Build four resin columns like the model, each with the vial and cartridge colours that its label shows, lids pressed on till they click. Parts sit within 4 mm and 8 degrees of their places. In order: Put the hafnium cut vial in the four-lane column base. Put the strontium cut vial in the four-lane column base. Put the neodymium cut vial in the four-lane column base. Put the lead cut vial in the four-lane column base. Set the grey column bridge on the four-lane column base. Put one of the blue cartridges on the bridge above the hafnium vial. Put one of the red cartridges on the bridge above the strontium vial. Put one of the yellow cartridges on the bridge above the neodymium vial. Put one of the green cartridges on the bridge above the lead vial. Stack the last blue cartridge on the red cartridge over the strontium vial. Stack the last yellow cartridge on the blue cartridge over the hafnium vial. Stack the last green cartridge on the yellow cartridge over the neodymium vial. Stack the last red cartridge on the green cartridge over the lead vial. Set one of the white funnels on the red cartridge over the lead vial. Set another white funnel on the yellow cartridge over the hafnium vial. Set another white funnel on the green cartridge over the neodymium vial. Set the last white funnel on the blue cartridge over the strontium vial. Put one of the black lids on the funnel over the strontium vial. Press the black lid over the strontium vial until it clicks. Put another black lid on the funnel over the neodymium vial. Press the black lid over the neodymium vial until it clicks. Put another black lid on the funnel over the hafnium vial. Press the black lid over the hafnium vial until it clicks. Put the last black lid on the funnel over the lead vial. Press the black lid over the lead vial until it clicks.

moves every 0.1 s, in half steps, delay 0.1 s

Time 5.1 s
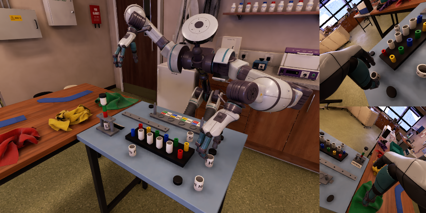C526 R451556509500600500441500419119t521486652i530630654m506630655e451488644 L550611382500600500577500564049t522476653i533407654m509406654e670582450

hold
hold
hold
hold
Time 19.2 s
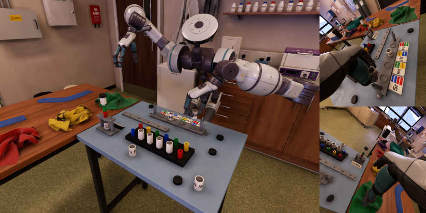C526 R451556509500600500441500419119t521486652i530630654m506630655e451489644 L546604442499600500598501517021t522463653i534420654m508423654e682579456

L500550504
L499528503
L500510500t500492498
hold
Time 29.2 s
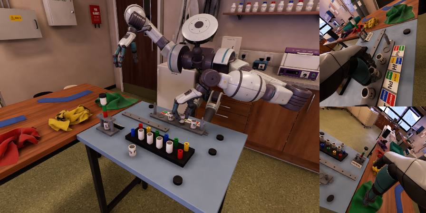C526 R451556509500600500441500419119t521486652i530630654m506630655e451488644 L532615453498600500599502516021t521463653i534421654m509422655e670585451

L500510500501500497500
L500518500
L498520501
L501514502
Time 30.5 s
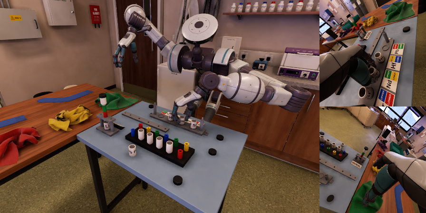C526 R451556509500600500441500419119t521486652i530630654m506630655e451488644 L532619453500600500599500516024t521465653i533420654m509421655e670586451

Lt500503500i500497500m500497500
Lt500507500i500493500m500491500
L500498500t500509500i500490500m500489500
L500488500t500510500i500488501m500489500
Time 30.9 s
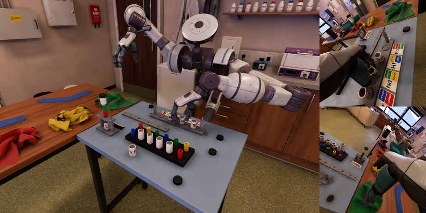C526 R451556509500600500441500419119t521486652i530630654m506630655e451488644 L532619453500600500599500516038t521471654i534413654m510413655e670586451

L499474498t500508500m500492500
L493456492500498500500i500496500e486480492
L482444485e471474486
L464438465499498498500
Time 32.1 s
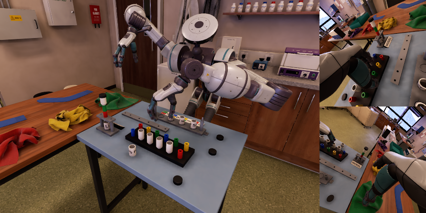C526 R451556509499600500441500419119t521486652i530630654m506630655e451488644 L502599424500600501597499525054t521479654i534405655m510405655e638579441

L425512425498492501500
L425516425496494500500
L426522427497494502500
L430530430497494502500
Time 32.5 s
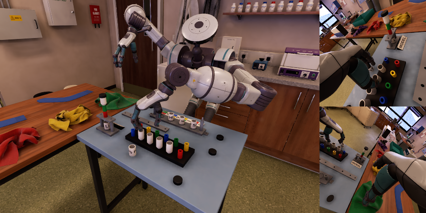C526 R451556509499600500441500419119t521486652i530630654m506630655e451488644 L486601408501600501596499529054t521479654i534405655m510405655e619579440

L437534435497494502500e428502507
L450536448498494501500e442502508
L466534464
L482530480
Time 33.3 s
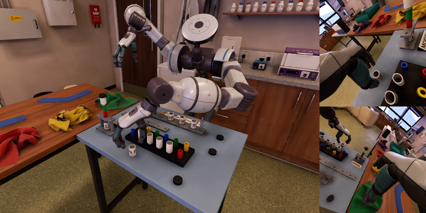C526 R451556509500600500441500419119t521486652i530630654m506630655e451488644 L472612393500600501594500534054t521479654i534405655m510405655e599581442

hold
hold
L500516500497500499500t500494500i500503500m500504500
L500534500t500493500i500505500m500506500
L500542500t500494500i500505500
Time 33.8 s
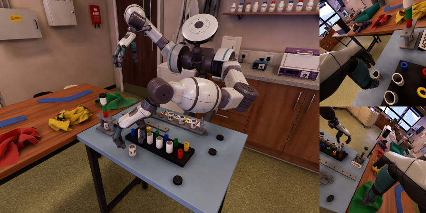C526 R451556509500600500441500419119t521486652i530630654m506630655e451488644 L472613393500600500594500534052t521478654i534405655m510406655e600582442

L502540499t500495500i500505500m500506500
L503528501t500495500i500505500m500506500
L500514500i500505500m500506500
Lt500495500i500505500m500506500
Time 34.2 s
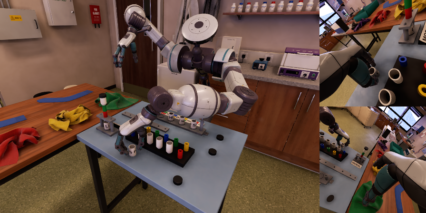C526 R451556509500600500441500419119t521486652i530630654m506630655e451488644 L472621394500600500594500534037t521470654i534412655m509414655e601586442

Lt500495500i500505500m500506500
Lt500495500i500505500m500506500
Lt500495500i500505500m500506500
Lt500500499i500505500m500501499
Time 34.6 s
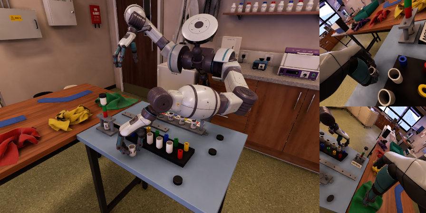C526 R451556509500600500441500419119t521486652i530630654m506630655e451488644 L472622394500600500594500534025t522465654i534419655m510421655e601586442

Lt500497499i500501500m499502499
Lt500492498i500501499m499504498
Lt501487497i499503498m499506498
L500498500t501489498i499504499
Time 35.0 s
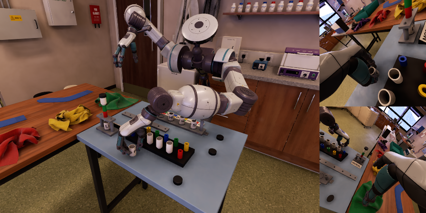C526 R451556509500600500441500419119t521486652i530630654m506630655e451488644 L472622393500600500594500534023t521465653i534420655m509422655e601586442

L500484500t501491498
L501466502e501476497
L502446508t500491498
L506430519
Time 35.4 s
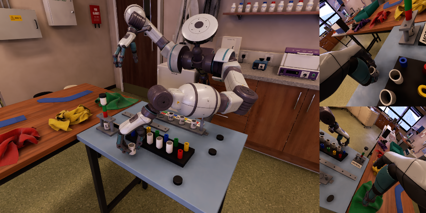C526 R451556509500600500441500419119t521486652i530630654m506630655e451488644 L472618394500600500594500534021t522463653i534420655m508423655e601584442

L517426541
L525430564
L533450582e553482493
L538470594t500490497i499506498e559490494
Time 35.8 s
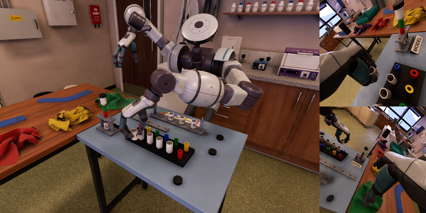C526 R451556509500600500441500419119t521486652i530630654m506630655e451488644 L475603402500600499594500534021t522463653i534420655m508423655e605578441

L538486598t500488497m500506498e555498496
L539500600503500501500e552506498
L539510600e550510499
L539516600502500499500e544510500
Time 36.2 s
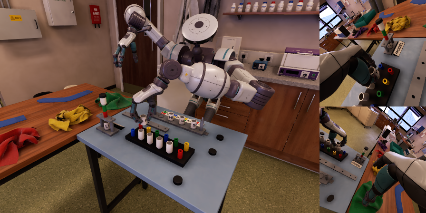C526 R451556509500600500441500419119t521486652i530630654m506630655e451488644 L483599423499600499594501534021t521463653i533421654m509423655e618578440

L539522600e538514501
L538524598e538512501
L539528595e533512502
L537532596e527516503
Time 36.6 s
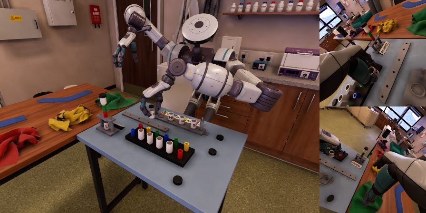C526 R451556509500600500441500419119t521486652i530630654m506630655e451488644 L493604447499600499594501534021t521463653i533421654m509423655e629581440

L535536593e523518503
L534536587e520516502
L528532569500500500500e515516503
L521526553e508514502
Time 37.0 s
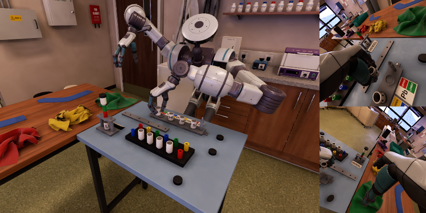C526 R451556509500600500441500419119t521486652i530630654m506630655e451488644 L500611466499600498594502534021t521463653i533421654m509423655e633584441

L513522534e507510500
L506514519
L502506508t501491498i500504499m500504499
hold
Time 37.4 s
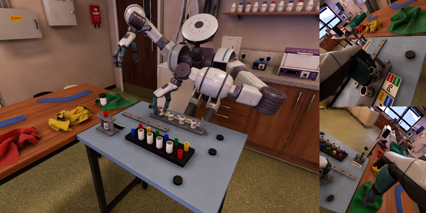C526 R451556509500600500441500419119t521486652i530630654m506630655e451488644 L503615473499600498594502534021t521463653i533421654m509423655e634586441

hold
hold
hold
L501506502
L501512502
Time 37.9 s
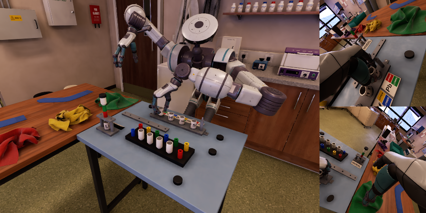C526 R451556509500600500441500419119t521486652i530630654m506630655e451488644 L503615473499600499594501534021t521463653i534420654m509422655e633586441

L501518502
L501520502
hold
L500504500
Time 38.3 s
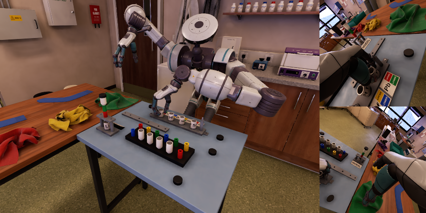C526 R451556509500600500441500419119t521486652i530630654m506630655e451488644 L503619473499600499594501534021t521463653i534420654m509422655e634588441

Lt501490498i499505499m500505498
Lt501491498
Lt501493499i499504499m500504499
L500500500t500498500i500501500m500501500
Lt500500499i500499500m500499500
L500500500t500500499
Lt500501500i500499500m500499500
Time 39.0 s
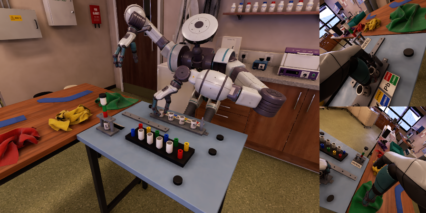C526 R451556509500600500441500419119t521486652i530630654m506630655e451488644 L503619473499600499594501534024t521465653i534420655m509422655e634588441

Li500499500m500499500
Lt500503500i500497500m500497500
Lt500506500i500493500m500490500
L500498500t500507500i500492500
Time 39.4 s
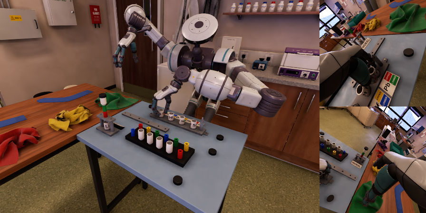C526 R451556509500600500441500419119t521486652i530630654m506630655e451488644 L503619473499600499594501534028t521467653i534417655m509419655e634588441

L500490500i500495500
L500480500i500499500
L500466500
L500456500
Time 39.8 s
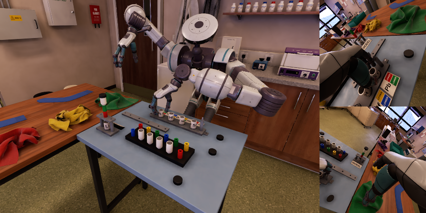C526 R451556509500600500441500419119t521486652i530630654m506630655e451488644 L503616473499600499594501534041t521473653i534411655m509411655e634587441

L500454500
L498462501m500500499e495474496
L500478500
hold
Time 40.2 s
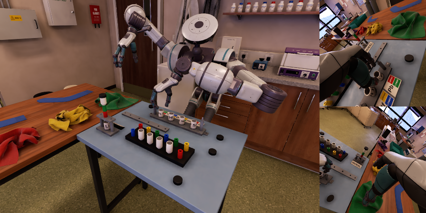C526 R451556509500600500441500419119t521486652i530630654m506630655e451488644 L503607474499600499594502534041t521473653i534411655m509411654e632582441

hold
L499500498
hold
Lt501504501i499494502m500505498
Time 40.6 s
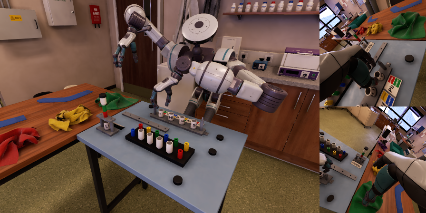C526 R451556509500600500441500419119t521486652i530630654m506630655e451488644 L503607473499600499594501534041t521473653i534411655m509411654e632581440

Lt500516502i495480503m498520485
Lt500530501i491469500m498531463
Lt501531498i493471497m500527452
Lt501524496i493480495m501512463
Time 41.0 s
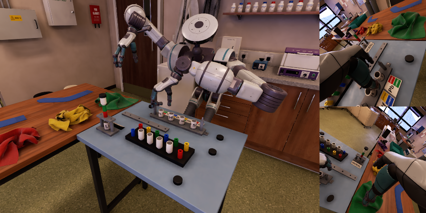C526 R451556509500600500441500419119t521486652i530630654m506630655e451488644 L503606473499600499594501534064t521496656i527385657m507439626e632581440

Li495490497m501502478
Lm501500490
hold
Lm500500498
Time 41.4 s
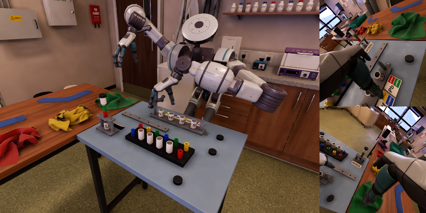C526 R451556509500600500441500419119t521486652i530630654m506630655e451488644 L503606473499600499594501534085t522513652i521370653m508446594e632581440

hold
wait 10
L491486496500494500500t500492501i500503501
L479470491500486500500t500488502i500506502
L466464485500476500500t500487501i500509502
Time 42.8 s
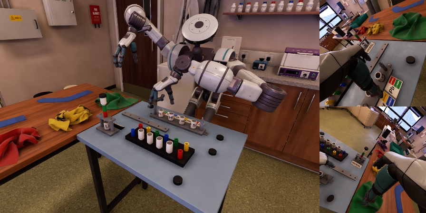C526 R451556509500600500441500419119t521486652i530630654m506630655e451488644 L502604473499600499593501537080t522509653i521372653m508445593e631581440

L456466479500470500500t499488500i500510501
L450472478502466499500t499489500i500510500
L450480478500466500500t500490500i500510500
L450494478500466500500t501491496i500510500e435480503
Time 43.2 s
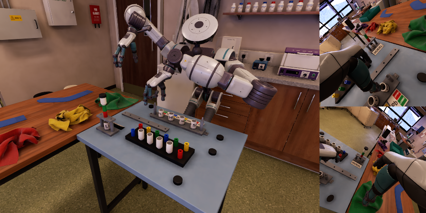C526 R451556509500600500441500419119t521486652i530630654m506630655e451488644 L492598468500600500582500557057t521493653i522386655m508445593e619576440

L452510477500466500500t502490489i500510497
L452534477500466500500t502490484i501510491
L456558479498468501500i502510486
L469576486498478501500t501495490i503509484
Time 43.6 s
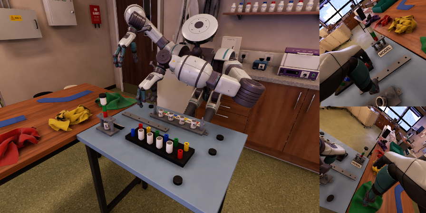C526 R451556509500600500441500419119t521486652i530630654m506630655e451488644 L482602463500600501565499576036t524479640i522401648m508445593e605575441

L481580490498486501500t500495495i500502499e487538505
L493574495t500493497i498499506m500500498e498530504
L499556498500498500500t500499499i501502496m500501500
L500530500i501503492
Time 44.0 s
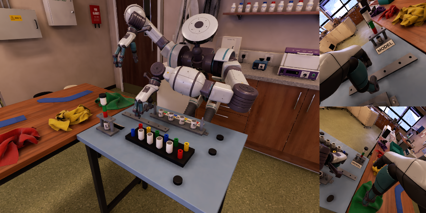C526 R451556509500600500441500419119t521486652i530630654m506630655e451488644 L478618461500600501557500582027t524473633i523405644m508445592e600582442

L500510500i501501492m500500501
Lt500502501i500499501
Lt500498500i500502501m500500498
Lt500499500i500502499m501500500
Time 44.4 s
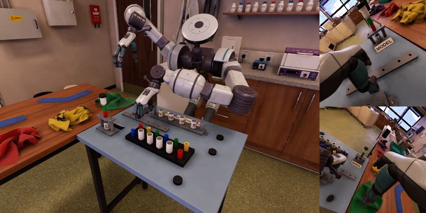C526 R451556509500600500441500419119t521486652i530630654m506630655e451488644 L478620461500600501557500582028t524475633i524407637m508446593e601585442

Li500503497m500500499
Lt500501500i500499499m500500501
Li500499500
hold
L500504500
L503510501497498499500
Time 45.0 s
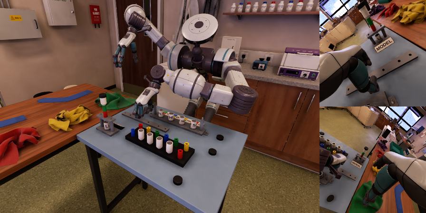C526 R451556509500600500441500419119t521486652i530630654m506630655e451488644 L478621461500600501557500582026t524474633i525409635m509446593e601585442

L503524501
L500534500
L500538500
L500534500
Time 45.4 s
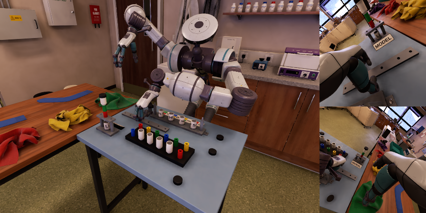C526 R451556509500600500441500419119t521486652i530630654m506630655e451488644 L478626461500600500557500582026t524474633i525409635m509446593e601587442

L500526500e503506501
L500514500
hold
hold
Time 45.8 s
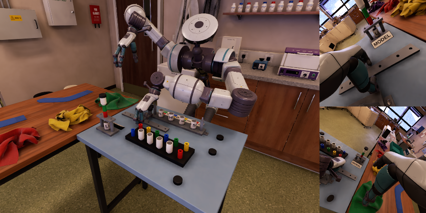C526 R451556509500600500441500419119t521486652i530630654m506630655e451488644 L478630461500600500557500582026t524474633i525409635m509446593e601589442

hold
hold
hold
L500508500t500497500i500503500
L500506500t500496500i500505500
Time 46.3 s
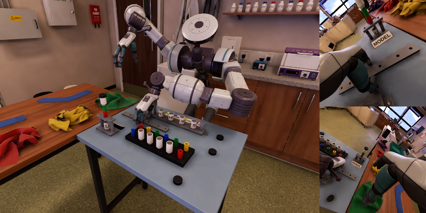C526 R451556509500600500441500419119t521486652i530630654m506630655e451488644 L478630461500600501557499582026t524474633i525409635m509446593e601589443

Lt500496500
Lt500497500i500505500
Lt500503500i500504500
Li500504500
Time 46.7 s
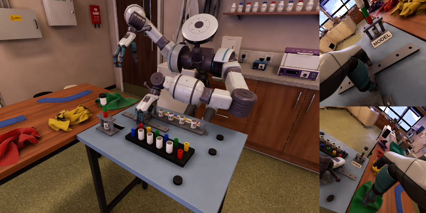C526 R451556509500600500441500419119t521486652i530630654m506630655e451488644 L478630461500600500557500582019t524469633i525415635m509446593e602589443

Lt500500499i500501500
Lt500496499i500503499m500500497
Lt501492498i501505498m500501496
Li501506498m500500496
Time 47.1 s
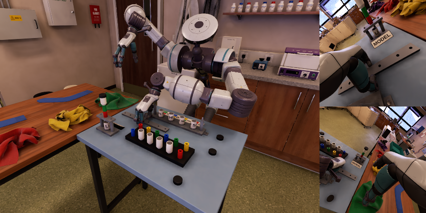C526 R451556509500600500441500419119t521486652i530630654m506630655e451488644 L478630461500600500557500582018t524470632i526417634m509446591e602589443

Lt500493499i501508498m500500496
Lt500493499m500500496
Lm500500496
Lm500500496
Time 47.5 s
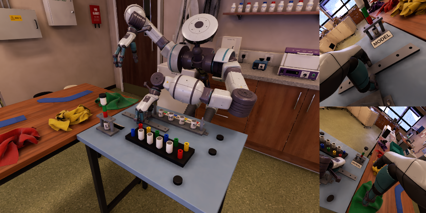C526 R451556509500600500441500419119t521486652i530630654m506630655e451488644 L478630461500600500557500582016t524468633i526417635m509446586e602589443

L499500498m500500496
L499492498
L500482500m500499497
L500470500
